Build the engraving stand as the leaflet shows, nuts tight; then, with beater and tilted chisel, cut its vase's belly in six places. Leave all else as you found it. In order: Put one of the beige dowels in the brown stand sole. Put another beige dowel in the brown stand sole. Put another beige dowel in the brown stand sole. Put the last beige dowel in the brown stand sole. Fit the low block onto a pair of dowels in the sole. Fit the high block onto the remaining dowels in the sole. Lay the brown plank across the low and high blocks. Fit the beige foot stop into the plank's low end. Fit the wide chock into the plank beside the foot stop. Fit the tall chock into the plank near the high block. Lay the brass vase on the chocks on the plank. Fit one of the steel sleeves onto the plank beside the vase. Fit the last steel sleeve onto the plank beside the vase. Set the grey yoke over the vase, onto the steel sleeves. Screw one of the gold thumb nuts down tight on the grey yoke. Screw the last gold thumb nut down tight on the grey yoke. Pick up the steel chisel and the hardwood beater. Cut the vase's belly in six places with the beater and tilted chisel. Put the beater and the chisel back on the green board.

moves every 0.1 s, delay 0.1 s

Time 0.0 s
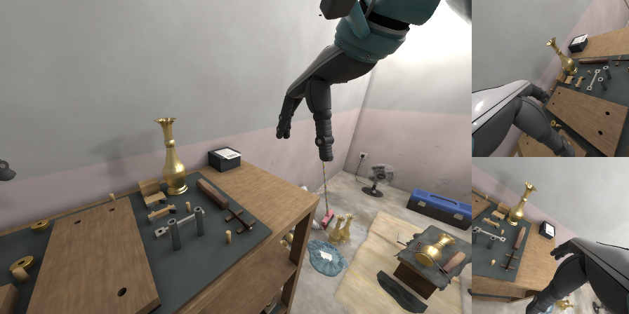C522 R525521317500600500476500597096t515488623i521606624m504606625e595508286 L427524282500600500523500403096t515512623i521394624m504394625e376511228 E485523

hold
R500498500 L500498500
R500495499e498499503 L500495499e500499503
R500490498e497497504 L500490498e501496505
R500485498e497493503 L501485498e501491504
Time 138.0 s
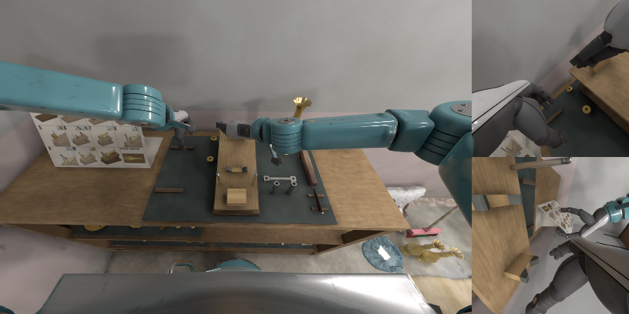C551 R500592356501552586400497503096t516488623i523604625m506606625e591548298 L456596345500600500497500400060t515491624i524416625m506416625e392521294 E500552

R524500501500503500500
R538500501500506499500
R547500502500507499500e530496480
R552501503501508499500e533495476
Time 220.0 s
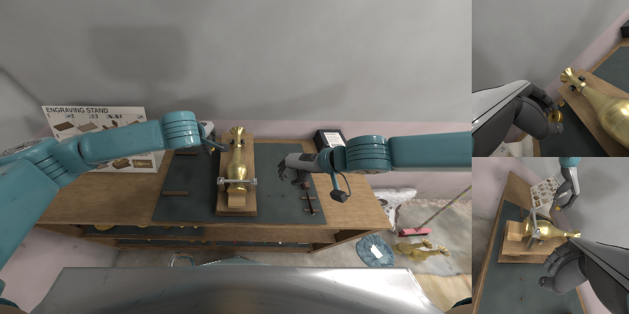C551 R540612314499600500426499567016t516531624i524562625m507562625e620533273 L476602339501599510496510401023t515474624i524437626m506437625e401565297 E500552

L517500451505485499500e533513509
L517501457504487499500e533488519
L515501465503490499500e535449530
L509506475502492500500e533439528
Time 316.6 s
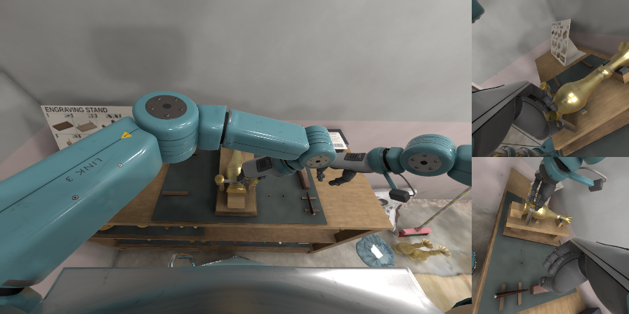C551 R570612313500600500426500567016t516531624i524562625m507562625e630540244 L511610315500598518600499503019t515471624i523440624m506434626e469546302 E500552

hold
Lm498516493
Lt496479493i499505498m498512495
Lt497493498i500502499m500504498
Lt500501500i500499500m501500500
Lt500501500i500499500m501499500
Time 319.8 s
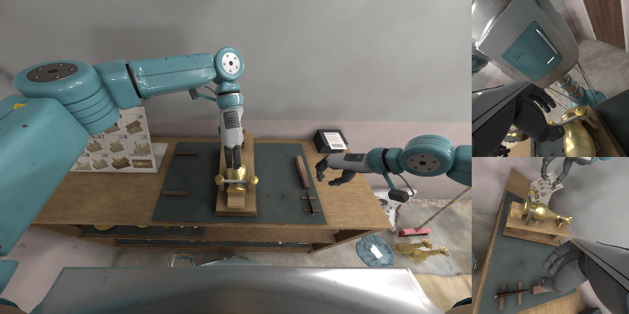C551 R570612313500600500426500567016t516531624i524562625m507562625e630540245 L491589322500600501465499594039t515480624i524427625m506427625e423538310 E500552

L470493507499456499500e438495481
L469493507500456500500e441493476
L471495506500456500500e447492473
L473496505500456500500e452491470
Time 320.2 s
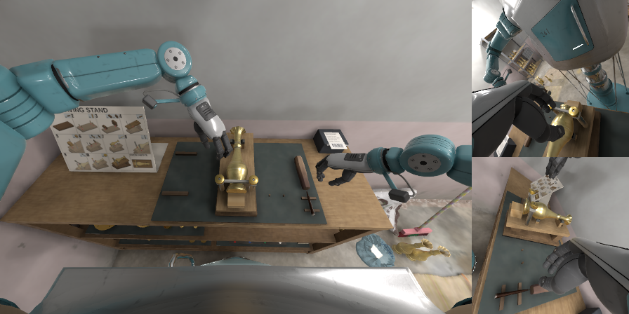C551 R570612313500600500426500567016t516531624i524562625m507562625e630540245 L478586325500600501415499553039t515480624i524427625m506427625e398535301 E500552

L475497504499456500500e458489469
L476497504499456500500
L477498504500456500500
L478498503500457500500
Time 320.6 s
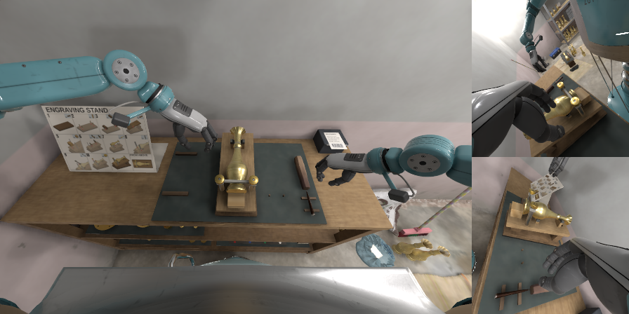C551 R570612313500600500426500567016t516531624i524562625m507562625e630540245 L469585327499600500400499499039t515480624i524427625m506427625e385531291 E500552

L481498502500461499500
L483499502500466499500
L487499502500474500500e494494490
L491499502500483500500e497494494
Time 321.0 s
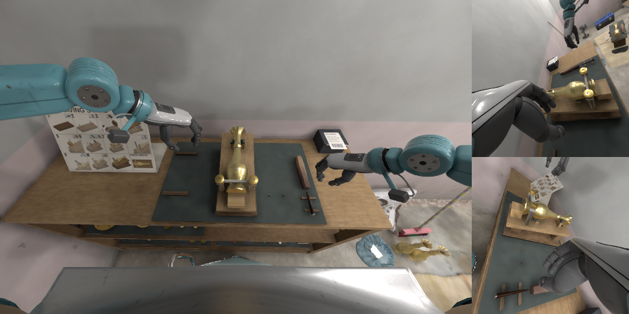C551 R570612313500600500426500567016t516531624i524562625m507562625e630540245 L460585329500600501419500441039t515480624i524427625m506427625e376527281 E500552

L496500501500491500500
hold
hold
hold
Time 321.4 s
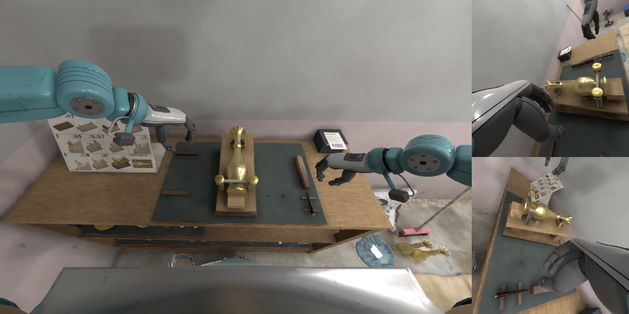C551 R570612313500600500426500567016t516531624i524562625m507562625e630540245 L458584329500600501427501432039t515480624i524427625m506427625e376526280 E500552

B500496500
B500485500
B501469499
B502455499
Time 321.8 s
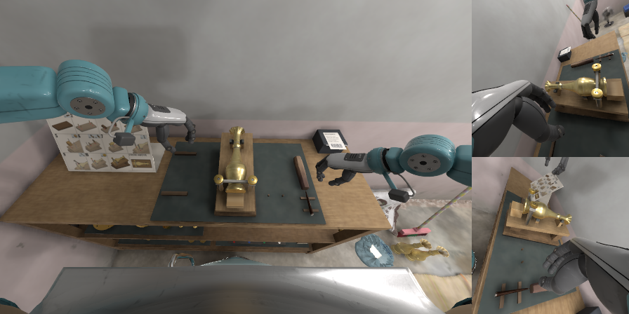C551 R570612313501600500426501567016t516531624i524562625m507562625e634540245 L459585329500600501427501432039t515480624i524427625m506427625e380526280 E500552

B502448499
B502448499
B501455499
B501466500
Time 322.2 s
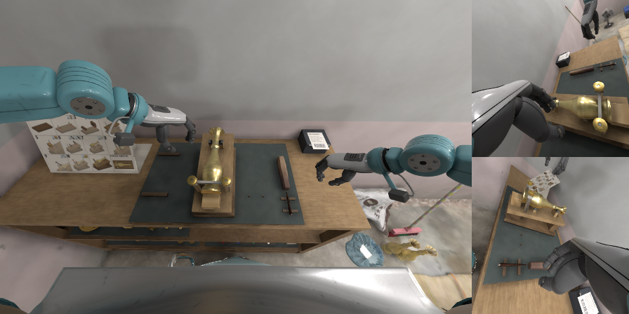C551 R570612313500600500426500567016t516531624i524562625m507562625e630540245 L458584329500600501427500432039t515480624i524427625m506427625e375526280 E500552

L498500500 B501481500
hold
hold
hold
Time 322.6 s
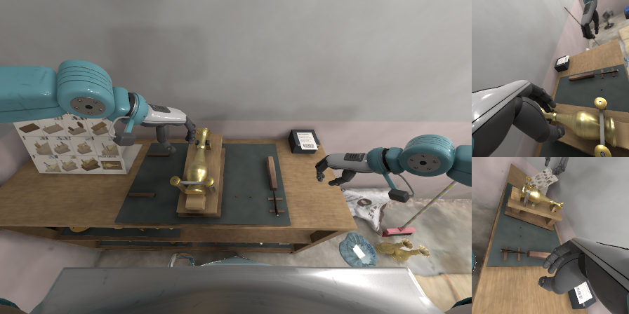C551 R570612313500600500426500567016t516531624i524562625m507562625e630540245 L458584329500600501427500432039t515480624i524427625m506427625e375526280 E500552

hold
hold
hold
hold
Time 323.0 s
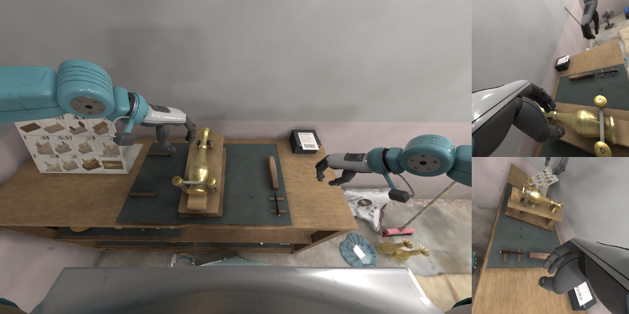C551 R570612313500600500426500567016t516531624i524562625m507562625e630540245 L458584329500600501427500432039t515480624i524427625m506427625e376526280 E500552

R491506499500496500500t500497500i500503500m499503500 L506500491500504500500t500497500i500502500m500502500
R483514498500491500500t500495500i500506500m499506500 L515500482500509500500t500495500i500504500m500504500
R473522498500485500500m500505500e492505529 L521500475500513500500t500495500i500504500
R465527497500481500500 L522500472499515500500t500499500i500499500m500499500
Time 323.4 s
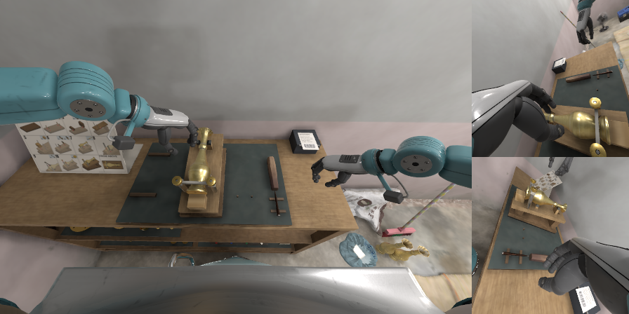C551 R565616313500600500420501560023t515528624i524566625m506566625e628540253 L462584324500600501421500438033t515477624i524430625m506429625e377526281 E500552

R459530496500478500500 L519500476499513500500t501490498i500504499m500504499
R458530497500477500500 L514501483499509499500t500499500i500502500m500502500
R458532497500477501500 L507501491t500494499i500503500m500503500
R459532497501478501500 L502500497500502500500t501484495i499508498m500508497
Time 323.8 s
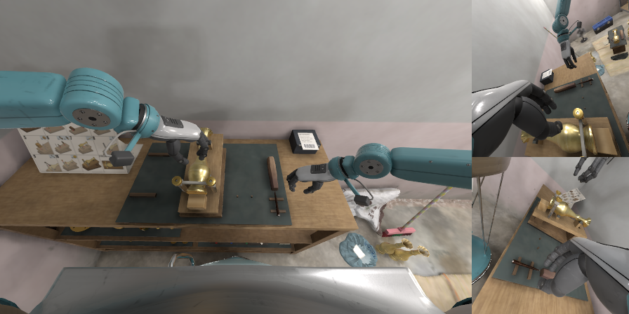C551 R548629311501600499405501531026t515526624i524568625m507568625e619545272 L469585315500600500412500452025t516472624i524433625m506432625e379526283 E500552

R464531496501481500500 Lt500503501i500500501m500500501
R472530497500485500500 L500500501500500500500i500498501
R483527498500491500500e480517517 Lt499511503
R493521499e489512508 L500500500
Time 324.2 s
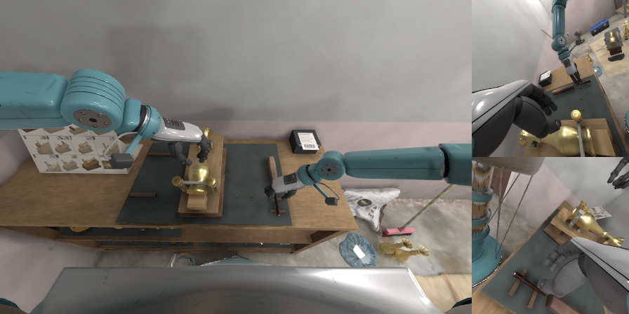C551 R534642310501600499400501506026t515526624i524568625m507568625e609554284 L469584315500600500412500453024t515472624i523433626m506433625e379526284 E500552

R499512500e496506502
R500504500500500501500e499502500
R500500500
hold
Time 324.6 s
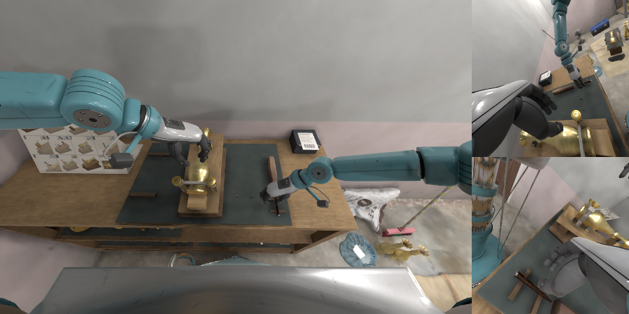C551 R533647310500600500400500504026t515526624i524568625m507568625e607556285 L469584315500600500412500453027t515474625i523433626m506432626e379526284 E500552

hold
R498505500
R495510500
R495511499
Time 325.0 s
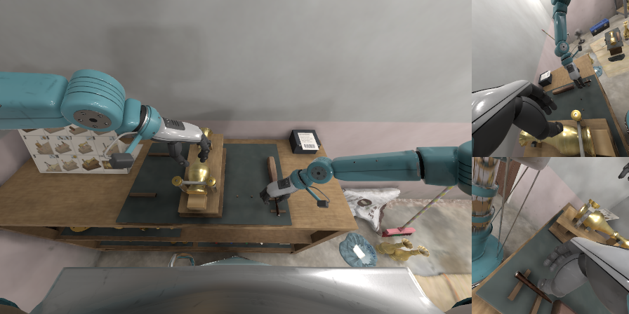C551 R532648310500600500400500504026t515526624i524568625m507568625e606557286 L469584315500600500412500453027t515474625i523433626m506432626e379526284 E500552

R498509500
R500507500501499500500
R500505500
R500503500
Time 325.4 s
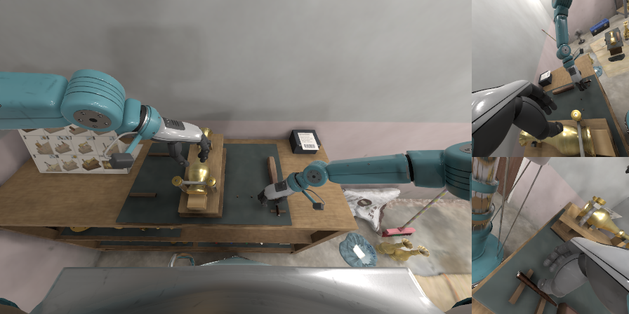C551 R531651310500600500400500503026t515527624i524568625m507568625e605559286 L469584315500600500412500453027t515474625i523433626m506432626e379526284 E500552

hold
Rt499498500
hold
hold
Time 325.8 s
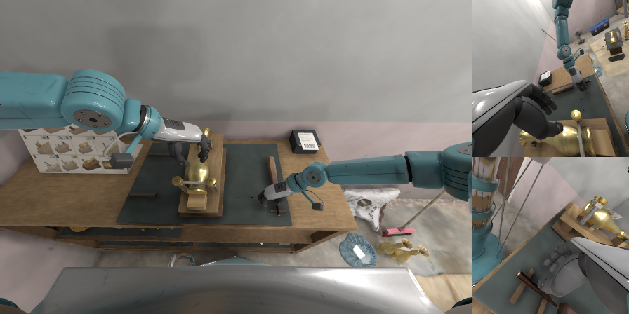C551 R531652310500600500400500503026t515527624i524568625m507568625e605560286 L469585315500600500412500453027t515474625i523433626m506432626e379526284 E500552

hold
R500501500
R500502500
hold
